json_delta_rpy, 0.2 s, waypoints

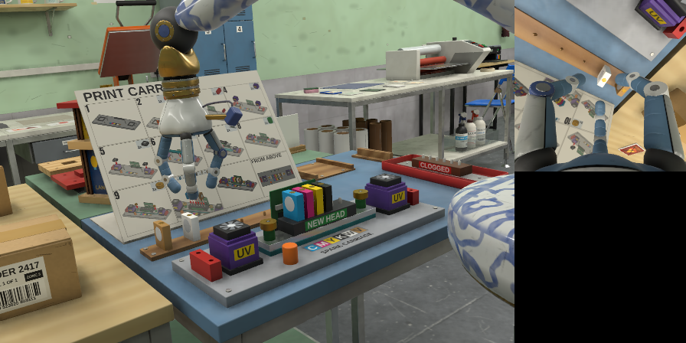R 548 330 85, -1 0 -100, 0 100 0, 52, tips 0 -33 146, 29 17 147, -30 17 147. Base. Camera -181 703 304, 80 -55 -24, -59 -81 -8

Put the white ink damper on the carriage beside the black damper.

{"arm": {"position": {"x": 3.5, "y": 3.5, "z": -23.9}, "rotation": {"roll": 0.2, "pitch": -0.5, "yaw": -0.2}, "grip": 0.37, "thumb": {"thumb_x": 0.0, "thumb_y": -0.2, "thumb_z": -0.1}, "index": {"index_x": 0.6, "index_y": 0.4, "index_z": 0.1}, "middle": {"middle_x": 0.1, "middle_y": -0.2, "middle_z": 0.0}}, "base": {"forward": -0.1, "left": 0.1, "turn_left": 0.0}}
